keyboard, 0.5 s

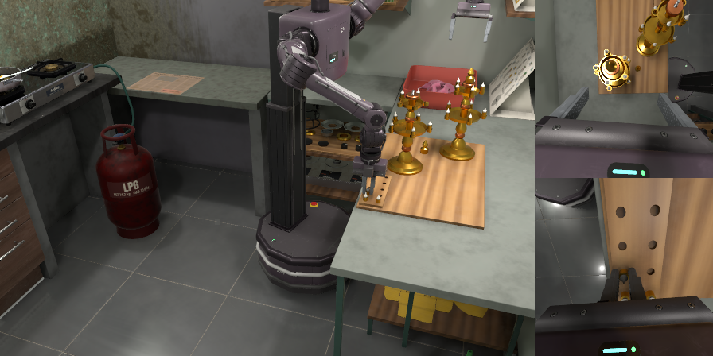R 317 946 1473, 0 100 0, 95 0 -31, 15. L 723 527 1844, -16 93 -32, -90 0 44, 110. Base. Camera 1763, -2 51 86, 100 4 0

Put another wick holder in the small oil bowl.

R> d23 r64 w11 e7 x15
